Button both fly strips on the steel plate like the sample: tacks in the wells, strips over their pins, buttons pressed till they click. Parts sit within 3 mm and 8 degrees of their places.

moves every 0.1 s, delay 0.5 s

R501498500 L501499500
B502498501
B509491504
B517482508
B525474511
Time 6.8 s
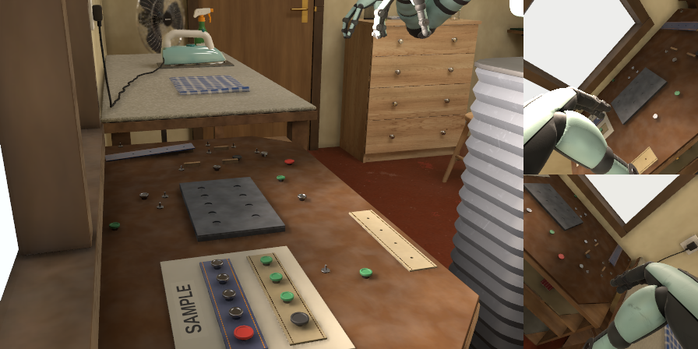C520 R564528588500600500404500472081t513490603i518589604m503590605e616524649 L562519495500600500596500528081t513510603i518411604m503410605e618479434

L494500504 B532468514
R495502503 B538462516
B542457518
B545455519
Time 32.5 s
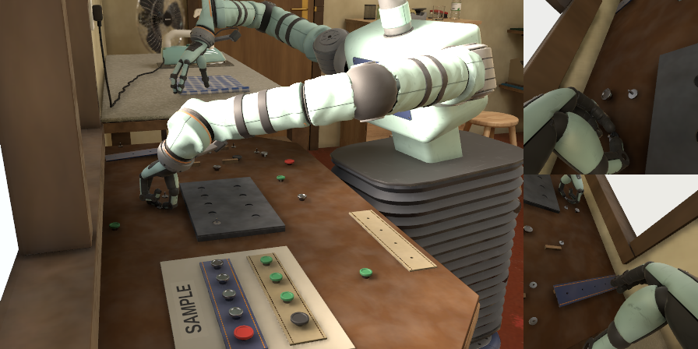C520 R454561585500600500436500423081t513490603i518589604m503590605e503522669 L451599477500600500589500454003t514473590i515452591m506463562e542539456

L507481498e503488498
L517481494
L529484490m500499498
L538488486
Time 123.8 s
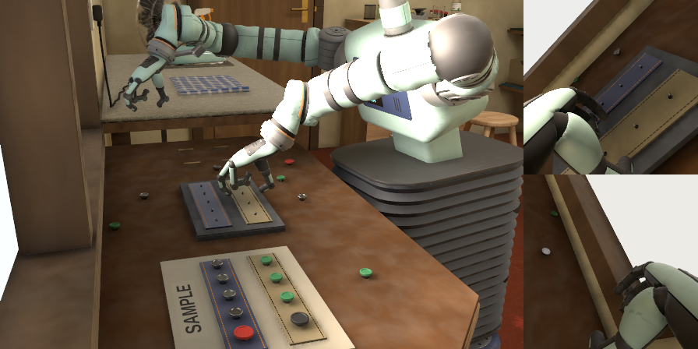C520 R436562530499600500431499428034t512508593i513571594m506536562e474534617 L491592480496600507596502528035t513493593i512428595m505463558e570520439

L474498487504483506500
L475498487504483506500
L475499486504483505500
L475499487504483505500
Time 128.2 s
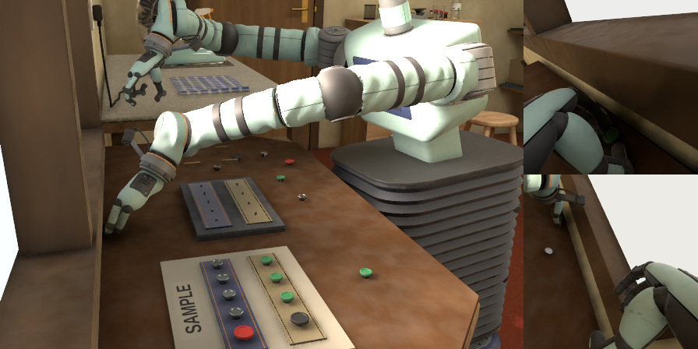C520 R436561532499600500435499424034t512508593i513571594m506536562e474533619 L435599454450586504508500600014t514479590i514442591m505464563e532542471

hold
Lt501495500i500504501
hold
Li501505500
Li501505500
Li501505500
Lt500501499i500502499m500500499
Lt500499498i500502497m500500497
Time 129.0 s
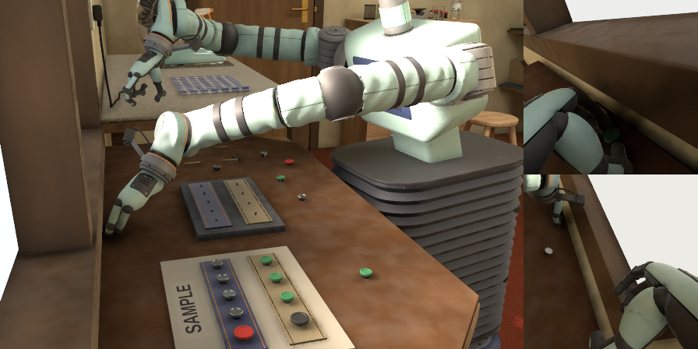C520 R436561532499600500435499424034t512508593i513571594m506536562e474533619 L435599454450586504508500600013t514478590i514443591m505464563e532542470

Lt500498498i500502498
L503496500t500495499i500504499m500500497
L504492500m500500497
L507487501
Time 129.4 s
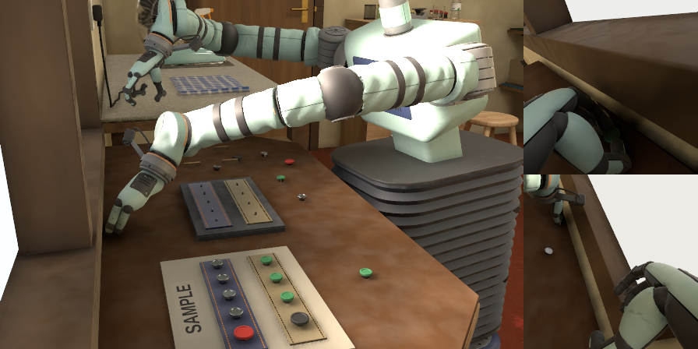C520 R436561532499600500435499424034t512508593i513571594m506536562e474533619 L435599454450586504508500600007t515475591i515448592m505464563e532542470

L510484500t501497499m500500497
L514483501500503500500
L521483504500508500500e516481477
L531485508500512500500m500499498e524478469
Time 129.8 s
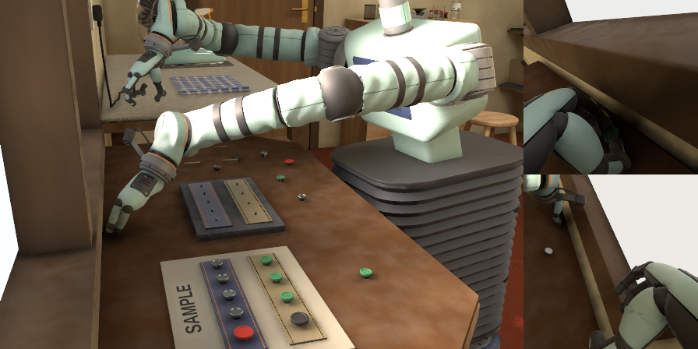C520 R436561532499600500435499424034t512508593i513571594m506536562e474533619 L435598454450586504508500600007t515475590i515448591m505463559e532542470

L541488511500514499500e533481465
L547492512501516499500e537485466
L549494513501516499500
L550498514501516499500
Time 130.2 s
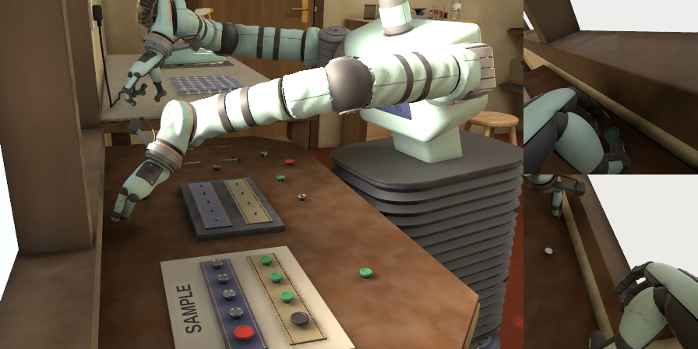C520 R436561532499600500435499424034t512508593i513571594m506536562e474533619 L439593454450586505510500599006t515475590i515449592m505463556e536537464

L549500514500517499500
L548500514500517499500
L548500514501517499500e538495484
L545500513501517499500
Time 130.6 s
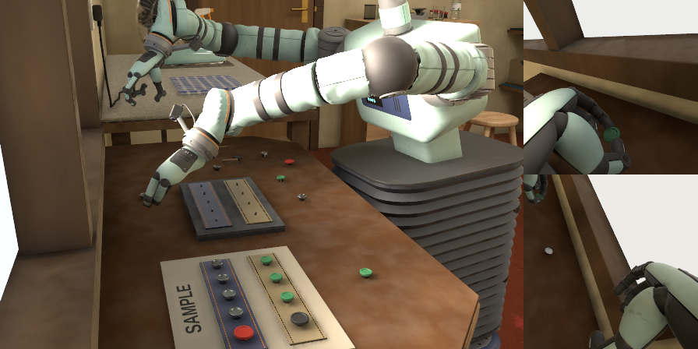C520 R436560532499600500435499424034t512508593i513571594m506536562e474533619 L457588459452586516533500594007t515475590i515449592m505462554e555526446

L540501512500517500500
L530502509500515500500
L521503506501513499500
L513502504501509499500
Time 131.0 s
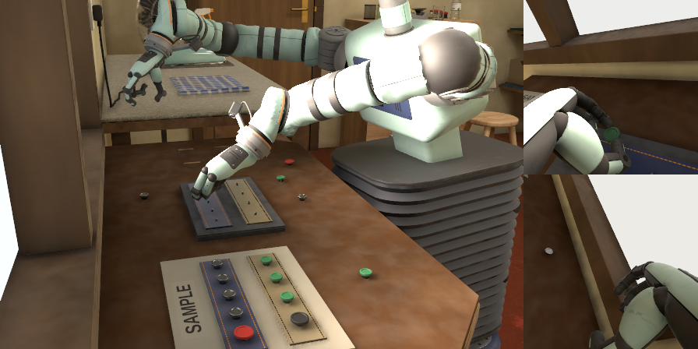C520 R436561532499600500435499424034t512508593i513571594m506536562e474533618 L479588466458586527555501584007t515475590i515449592m505462554e573524437

hold
L501500501500501500500
hold
hold
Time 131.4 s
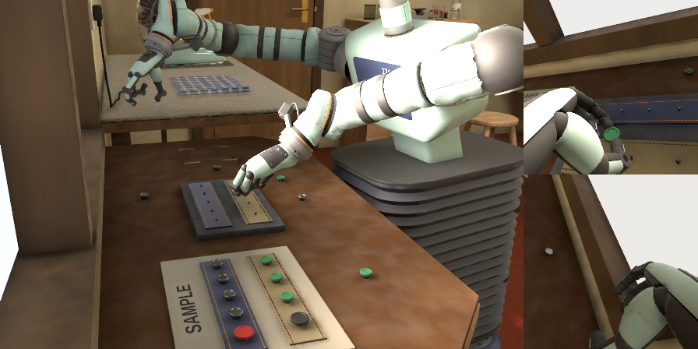C520 R436560532499600500435499424034t512508593i513571594m506536562e474534618 L493588470464586535571501571007t515475590i515449592m505462554e584523434

L498500503
L496503506
L495504507
L495503505499500499500
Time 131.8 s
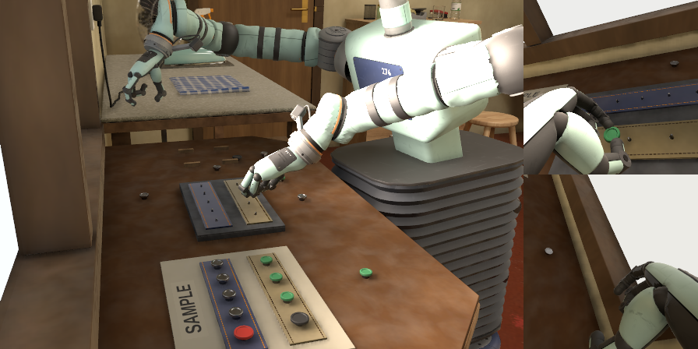C520 R436561532499600500435499424034t512508593i513571594m506536562e474534618 L496589471467586539576500565007t515475590i515449592m505462554e587524433

L497502504
L499501503
L500501502
L500502501
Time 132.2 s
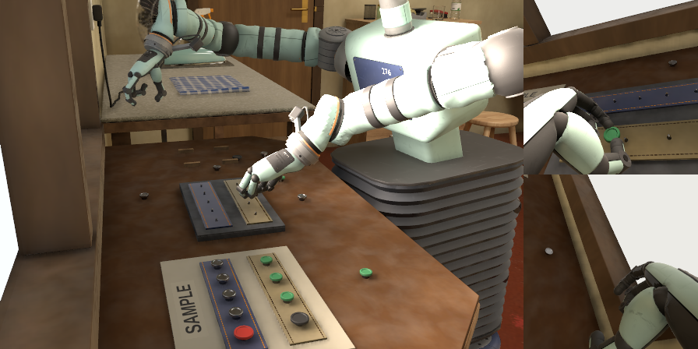C520 R436561532499600500435499424034t512508593i513571594m506536562e474534618 L495591473467586539576500564007t515475590i515449592m505462554e584525433

L500503501
L501503501
L501502500
hold
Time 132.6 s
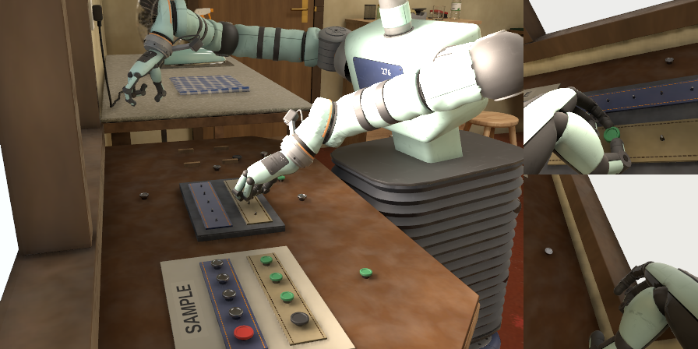C520 R436561532499600500435499424034t512508593i513571594m506536562e474533618 L493592474468587538577500564007t515475590i515449592m505462554e582525434

L501500501
hold
hold
hold
